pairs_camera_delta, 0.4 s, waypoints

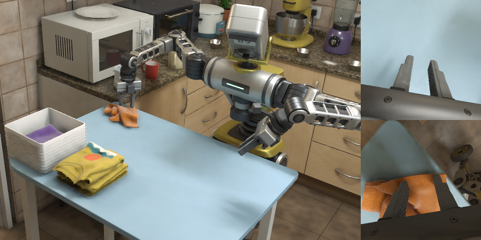R -238 -64 2035, -10 89 44, 89 -12 44, 40. L 195 89 1435, -67 56 49, 27 -42 86, 26. Base. Camera 906, 6 -89 -46

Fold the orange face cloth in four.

R: position x=-2 y=+4 z=+0 rotation rx=+0.6 ry=+0.5 rz=-0.2 grip=-11 | L: position x=-1 y=-1 z=-1 | base forward=+0 left=+0 turn_left=+0.1
